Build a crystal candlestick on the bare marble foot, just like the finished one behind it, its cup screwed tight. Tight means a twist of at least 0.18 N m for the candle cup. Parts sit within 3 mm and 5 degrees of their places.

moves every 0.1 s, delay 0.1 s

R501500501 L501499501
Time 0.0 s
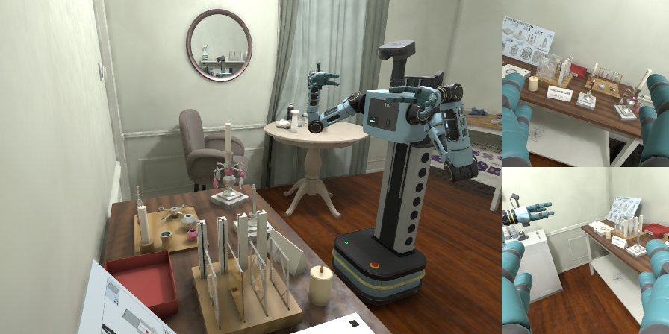C519 R582520633499507400401514502112t519434631i519566631m481566631r481434631e592587714 L626528507413507451451473583112t519566631i519434631m481434631r481566631e700596533

R501498501 L501498501
R501494501e500494500 L501494501e500494500
R501487501e500488500 L501487501e500488500
R501480501e501481500 L501480501e500481501
R501474501e500475500 L501473501e500474500
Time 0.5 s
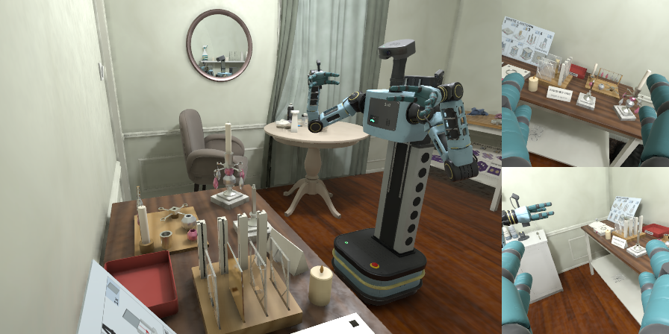C519 R581518633499507400401514502112t519434631i519566631m481566631r481434631e591585714 L626527507413507451451473583112t519566631i519434631m481434631r481566631e700594533

R501468501e498469499 L501468501e500468497
R501466501e497467499 L501465501e500466495
R501467501e498468499 L501467501e500468497
R501468501e499469500 L501468501e500469498
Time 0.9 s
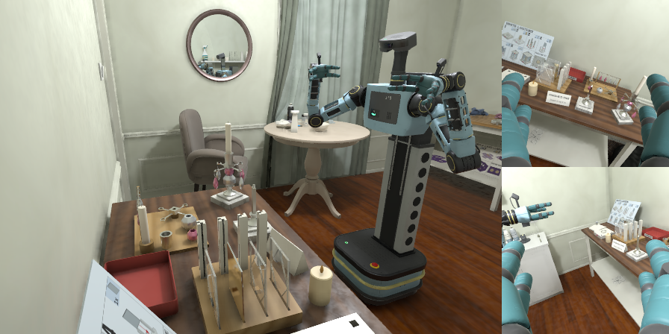C519 R582509633499507400401514502112t519434631i519566631m481566631r481434631e591576714 L626517507413507451451473583112t519566631i519434631m481434631r481566631e700585532

R501470501e500470500 L501470501e500471500
R501470501e500471500 L501470501e500471500
R501471501e500471500 L501471501e500471500
R501472501e501473500 L501472501e500473501
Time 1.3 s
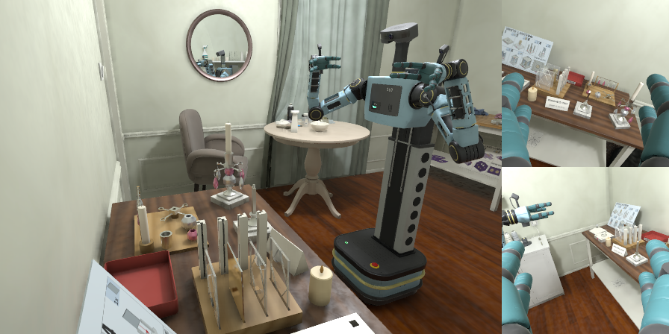C519 R581499633499507400401514502112t519434631i519566631m481566631r481434631e591566714 L626507507413507451451473583112t519566631i519434631m481434631r481566631e700575532

R501471501e500472500 L501471501e500471500
R501471501e500472500 L501471501e500472500
R501471501e500472500 L501471501e500472500
R501471501e500472500 L501471501e500472500
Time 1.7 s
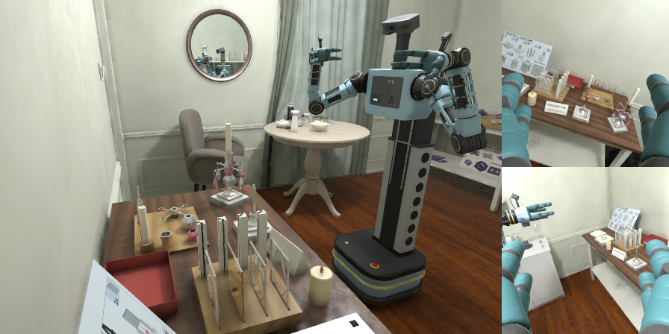C519 R581490633499507400401514502112t519434631i519566631m481566631r481434631e591557714 L626498507413507451451473583112t519566631i519434631m481434631r481566631e700565532

R501472501e500472500 L501471501e500472500
R501472501e500472500 L501471501e500472500
R501472501e500473500 L501472501e500473500
R501473501e501474500 L501473501e500474501
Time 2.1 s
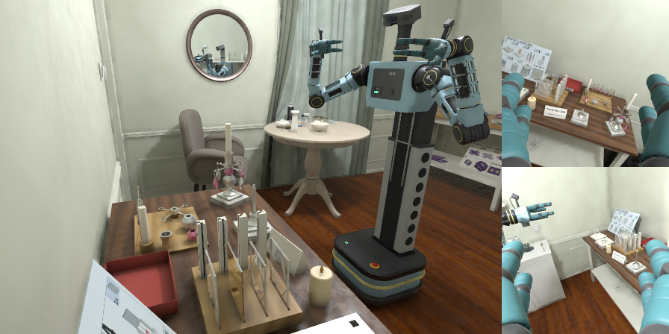C519 R581480633499507400401514502112t519434631i519566631m481566631r481434631e591548714 L626489507413507451451473583112t519566631i519434631m481434631r481566631e700556532

R501477501e503477500 L501477501e501478505
R501483501e504483500 L501483501e501483506
L501490501
hold
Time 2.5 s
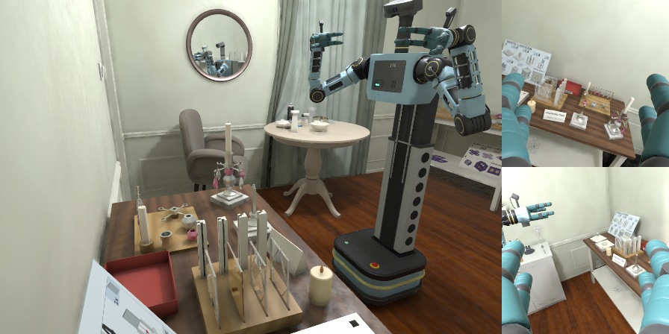C519 R581472633499507400401514502112t519434631i519566631m481566631r481434631e592539714 L626481507413507451451473583112t519566631i519434631m481434631r481566631e700548533

R501498501
hold
hold
hold
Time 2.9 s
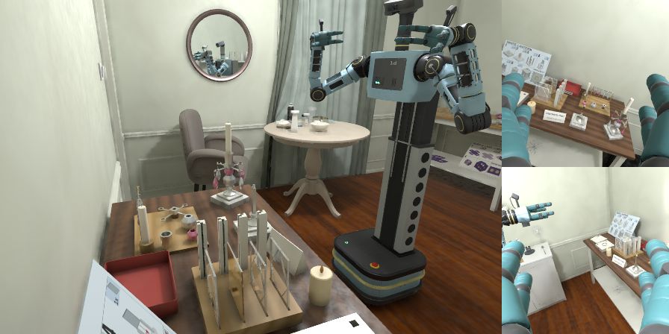C519 R581472633499507400401514502112t519434631i519566631m481566631r481434631e592539714 L626480506413507451451473583112t519566631i519434631m481434631r481566631e700548533

R499503506501502500500t500504500i500496500m500496500r500504500 L491503506499504500500
R496507511502504499500t500512500i500488500m500488500r500512500 L478508513498509499500
R492512517504507498500 L461516523496515498500
R488516521505509498500t500511500i500489500m500489500r500511500 L450522532495520497500
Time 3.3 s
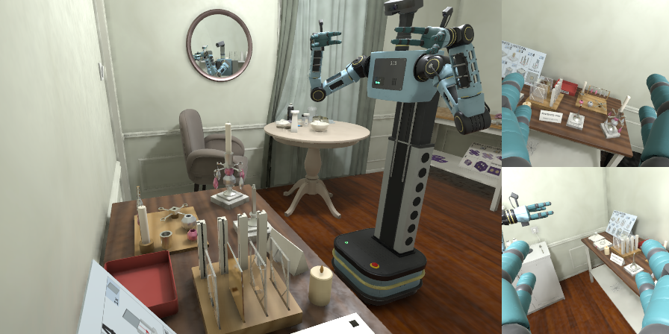C519 R580474636495509401401515506097t519444631i519557632m481557632r481443632e593540717 L620482509410507458458475587112t519566631i519434631m481434631r481566631e700548534

R485520526507512497500t500511499i500490499m500490499r500510499 L443529541494525496500
R483524530508513497500t500511500i500489500m500489500r500511500 L442533548494528496500
R482526533509515496500t500511500i500489500m500489500r500511500 L445536554493529496500e493505504
R481527534509515496500t500505500i500495500m500495500r500505500 L451538559493530497500
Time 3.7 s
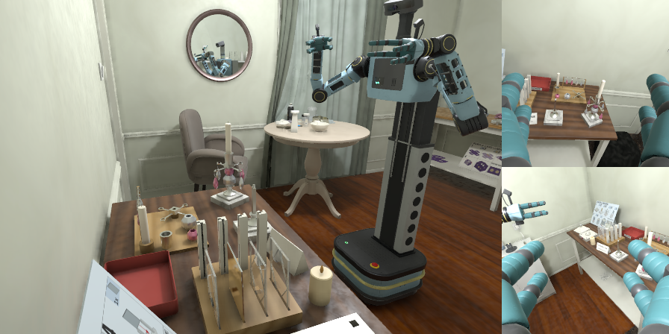C519 R574481645482517403404517521073t519456631i519545631m481545631r481455631e598542724 L600492524402510484483483597112t519566631i519434631m481434631r481566631e699549535

R480528534510516496500t500505500i500496500m500496500r500504500 L458540563493530496500
R480528535510516496500i500496500m500496500r500504500 L466541567494530496500
R480528534510516496500t500506500i500490500m500490500r500510500 L475542571494529496500
R480528534510516496500t500501500i500497500m500497500r500503500 L483543573494527496500e494506505
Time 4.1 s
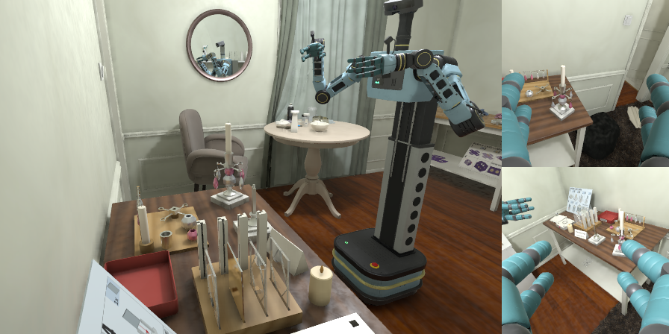C519 R567491656466528410410518539062t519461631i519540631m481540631r481460631e605545730 L587506545402514515514490599112t519566631i519434631m481434631r481566631e697550536

R480528534510516496500t500507499i500490499m500490499r500510499 L492543575494526496500e495508507
R480528535510516496500t500498500i500502500m500502500r500498500 L499542576494525497500
R480528535510516496500 L507541577495524497500
R480528534510516496500 L513541577495522497500
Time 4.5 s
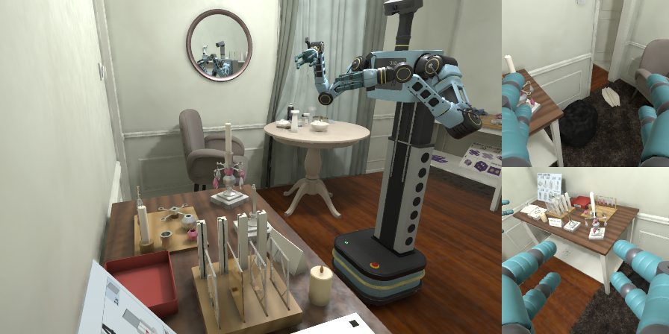C519 R560499666455538419418517554055t519464631i519535631m481535631r481465631e610546733 L584518566409519537537495593112t519566631i519434631m481434631r481566631e696552537

R479529534510516496500 L519540577496521497500
R479529534510517496500 L522539576496520497500
R479529534510517496500 L524539576496520497500e499512515
R480528534510517497500 L525539576495520497500e496513517
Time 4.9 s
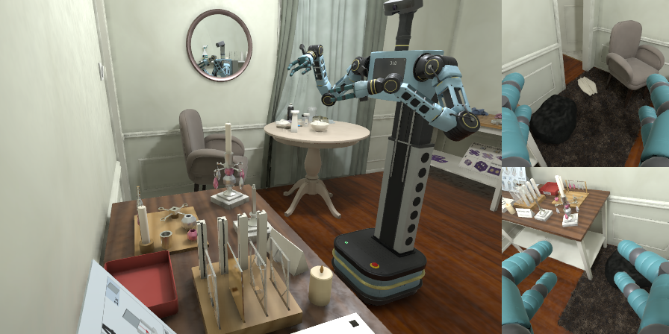C519 R552510678442549435431513571062t519461631i519539631m481539631r481461631e617548736 L590533595422525557559498581112t519566631i519434631m481434631r481566631e697556542

R480528533510516497500 L525539576495520497500e493514519
R479528533510516496500 L525538576495519497500e490514521
R480527532509516496500 L525538575496519496500e487515523
R481526530509515496500 L525538575496519496500e485515525
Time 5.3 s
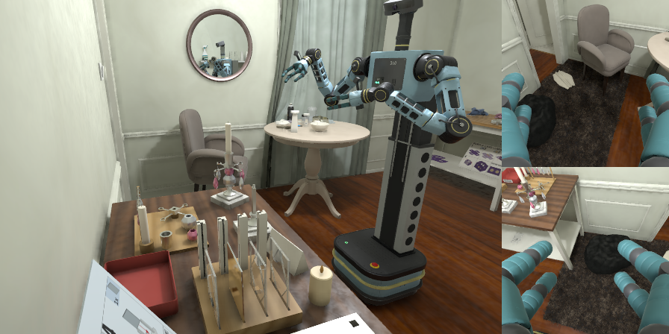C519 R545518688435556449443508582062t519461631i519539631m481539631r481461631e620549738 L596544617434530569572500569112t519566631i519434631m481434631r481566631e695560547

R483523527508513497500 L525537573496519497500e483515527
R486520523507511498500 L523535568496518497500e483513527
R489515518506509499500 L520529557496515498500
R492511513504507499500 L516522544497512498500
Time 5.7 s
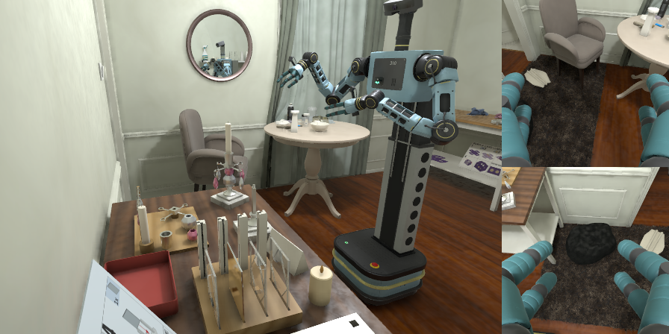C519 R539526697431562464455502589062t519461631i519539631m481539631r481461631e623549740 L603556640450535579585500553112t519566631i519434631m481434631r481566631e691565556

R496507508503505499500 L511513526
R499503503 L506507512
hold
hold
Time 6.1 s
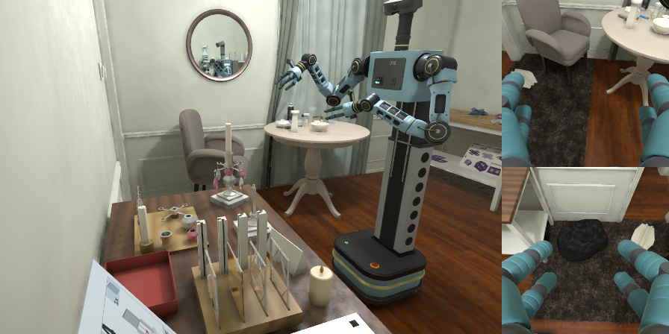C519 R537529700430564469460500592062t519461631i519539631m481539631r481461631e624548740 L606561649457537582589500547112t519566631i519434631m481434631r481566631e687567560

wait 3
L502499500
R502498498 L502499499
R503498498
hold
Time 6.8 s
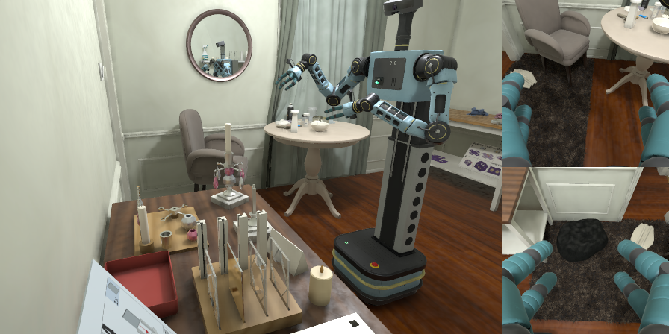C519 R537529700430564470460500592062t519461631i519539631m481539631r481461631e624548740 L606561650457537582589500546112t519566631i519434631m481434631r481566631e687567561

L502499499
hold
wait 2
B500502501
B501510503
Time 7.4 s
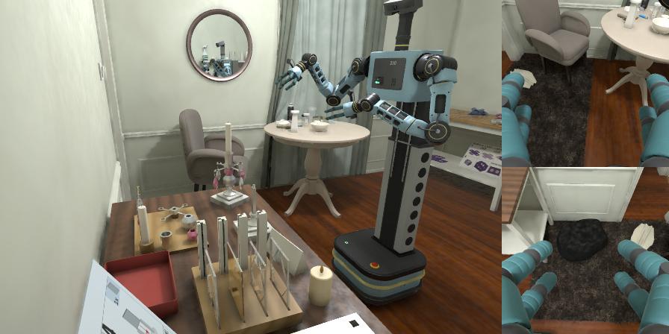C519 R537529700430564470460500592062t519461631i519539631m481539631r481461631e624548740 L606561649457537582589500546112t519566631i519434631m481434631r481566631e687567560

B503521507
B505532511
B506542514
B506551517
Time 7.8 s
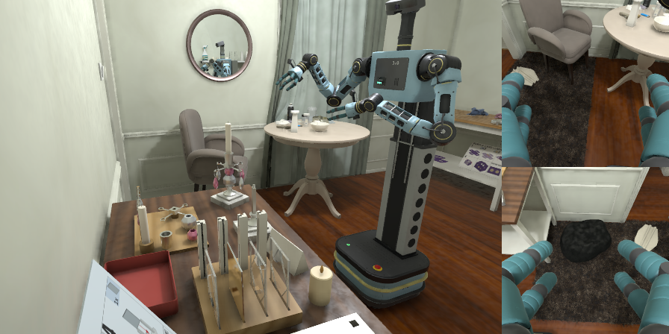C519 R538529691430564468459500591062t519461631i519539631m481539631r481461631e623548732 L608561642456537581588500548112t519566631i519434631m481434631r481566631e691567553

B507559520
B507565522
B508568523
B508570523
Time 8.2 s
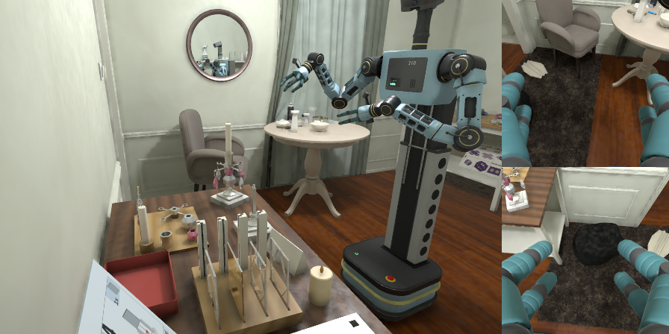C519 R543529655432564464453500588062t519461631i519539631m481539631r481461631e626548698 L616561610451537579585500553112t519566631i519434631m481434631r481566631e706567524

B508570523
B508568523
B508564522
B507558520
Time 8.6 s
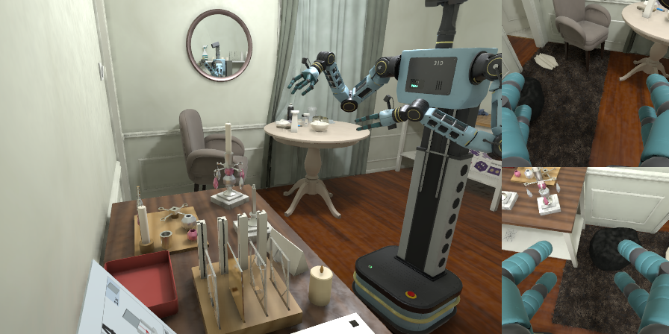C519 R551528617435564460447500585062t519461631i519539631m481539631r481461631e631548667 L627561578445537575581500559112t519566631i519434631m481434631r481566631e722567499

B506551517
B505542514
B504532510
B503520507
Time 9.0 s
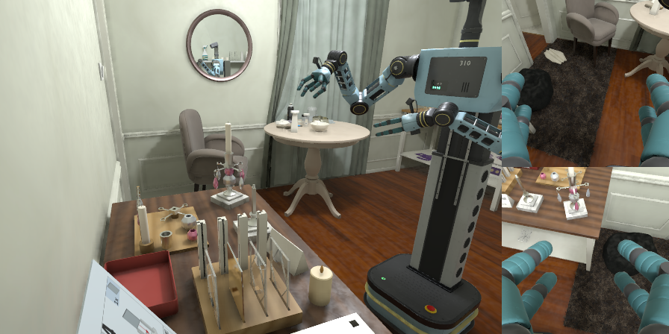C519 R558528594436564457444499583062t519461631i519539631m481539631r481461631e635548650 L635561557442537573578500562112t519566631i519434631m481434631r481566631e731567486

B502509503
B503502501
B507500501
B514501503
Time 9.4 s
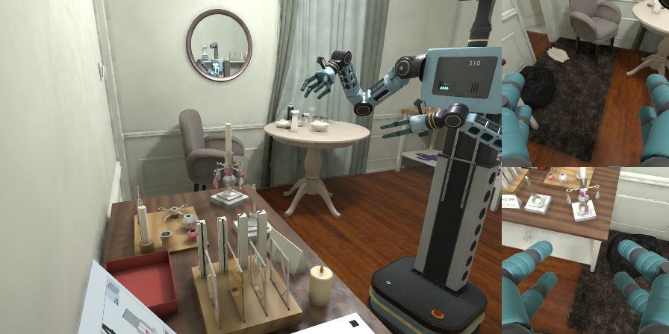C519 R560528587437564456443500582062t519461631i519539631m481539631r481461631e636548644 L638561552441537572578500563112t519566631i519434631m481434631r481566631e734567481

B521503505
R500499495 B527504506
B532504507
B538505507
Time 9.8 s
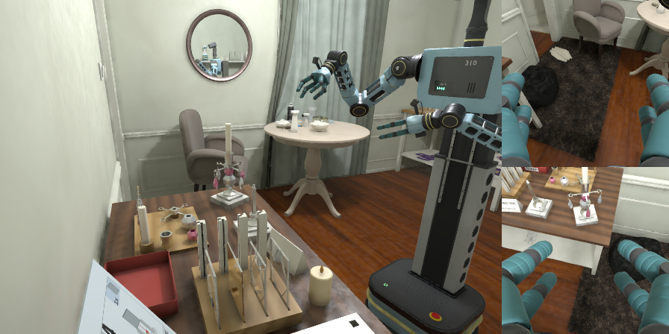C519 R552528579438564455441500581062t519461631i519539631m481539631r481461631e626548636 L631561545440537571577500564112t519566631i519434631m481434631r481566631e727567474

B543505508
B548506510
B552506511
B556507512
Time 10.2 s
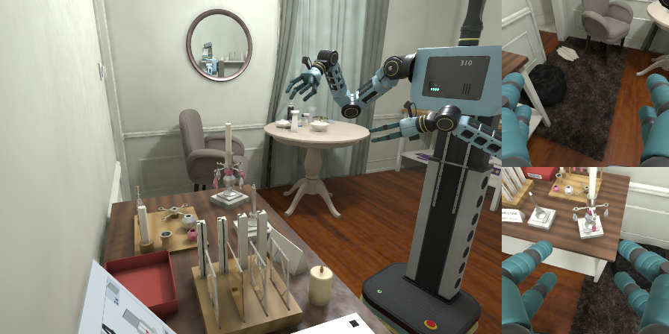C519 R540528566439564454440500580062t519461631i519539631m481539631r481461631e614548625 L619561533439537570575500566112t519566631i519434631m481434631r481566631e718567465

B559508512
B562508513
B564508513
B565508513
